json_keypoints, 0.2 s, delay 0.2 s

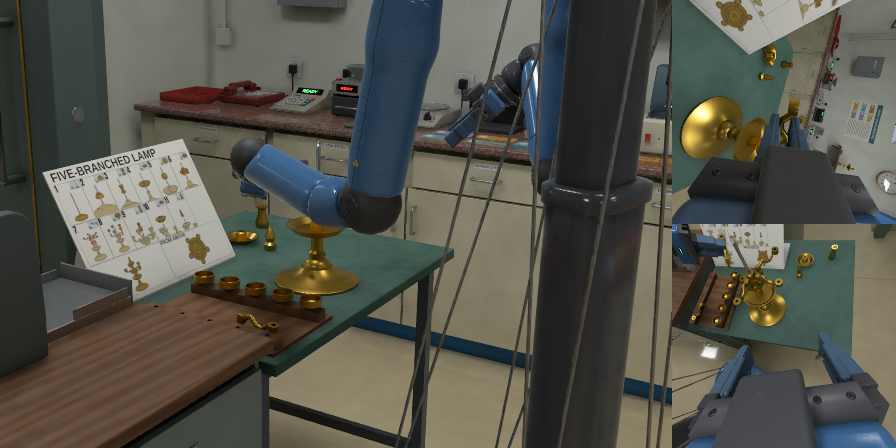R 384 -301 323, 58 40 -71, 56 -83 0, 94. L 606 43 234, 64 -64 -42, 20 -39 90, 15. Base. Camera -761 1186 673, 68 -68 -28, -70 -71 2
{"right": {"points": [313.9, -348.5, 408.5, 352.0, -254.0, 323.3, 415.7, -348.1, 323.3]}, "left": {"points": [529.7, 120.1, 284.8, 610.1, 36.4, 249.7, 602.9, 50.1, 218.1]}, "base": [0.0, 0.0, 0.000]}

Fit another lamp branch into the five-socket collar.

{"right": {"points": [314.0, -348.4, 408.4, 352.1, -253.9, 323.3, 415.9, -348.0, 323.3]}, "left": {"points": [517.7, 70.3, 256.3, 608.4, -8.9, 255.3, 608.5, -6.1, 235.5]}, "base": [0.0, -0.1, 0.000]}
